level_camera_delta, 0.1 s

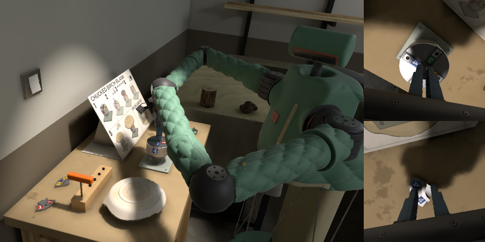R -20 719 1342, 0 100 0, 21 0 98, 25. L -34 611 1054, 0 100 0, -18 0 98, 8. Camera 739, 4 45 89, 100 -10 0

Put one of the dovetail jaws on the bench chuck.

R500500500500500500475 L500500500500500500492
